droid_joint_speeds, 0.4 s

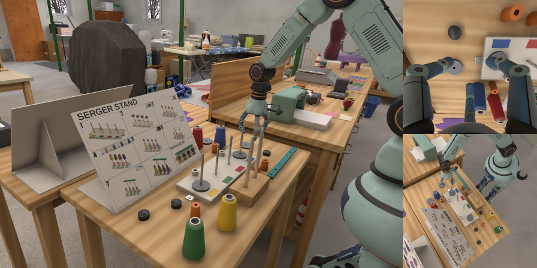R joints 10 28 109 3 36 -76, 449 -80 95, 0 1 -100, 44 90 0, 66, tips 0 -41 146, 35 21 146, -35 20 146. Torso joints 279. Camera 38 811 505, 55 -73 -41, -78 -62 5

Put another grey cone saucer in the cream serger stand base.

[0.16, 0.34, -0.42, 0.05, 0.08, -0.18, 0.53, 0.000, 0.000, 0.000, 0.000, 0.000, 0.000, 0.000, 0.000, 0.000, 0.000]
